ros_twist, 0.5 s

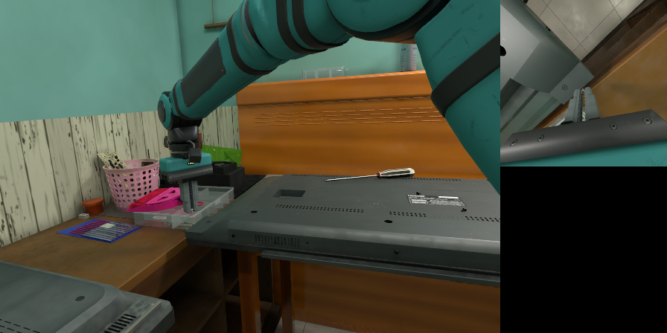R 940 143 84, 0 0 -100, -26 97 0, 7. Camera 216 289 320, 90 -38 -20, -40 -92 -5

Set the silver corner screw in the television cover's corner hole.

twist: {linear: {x: 0.024, y: -0.063, z: -0.019}, angular: {x: 0.00, y: 0.00, z: 0.00}}
gripper: {position: 0.004}
